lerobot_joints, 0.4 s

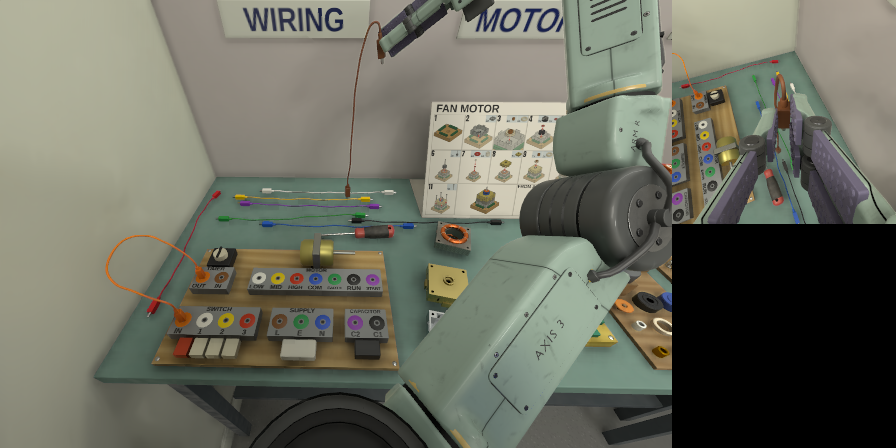R joints 54 108 -45 57 126 -102 142, 762 -79 425, 27 73 -63, 94 -34 0, 10. Torso joints 619. Base. Camera 239 2 503, 73 2 -69, 2 -100 0
{"j1.pos": 53.6, "j2.pos": 107.6, "j3.pos": -45.0, "j4.pos": 57.5, "j5.pos": 126.2, "j6.pos": -102.5, "j7.pos": 141.7, "grip.pos": 8, "t1.pos": 619.2, "forward.pos": 0.0, "left.pos": 0.0, "turn_left.pos": 0.0}

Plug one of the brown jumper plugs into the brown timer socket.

{"j1.pos": 53.6, "j2.pos": 107.6, "j3.pos": -45.0, "j4.pos": 57.5, "j5.pos": 126.2, "j6.pos": -102.5, "j7.pos": 141.7, "grip.pos": 0, "t1.pos": 619.2, "forward.pos": 0.0, "left.pos": -0.2, "turn_left.pos": 0.0}
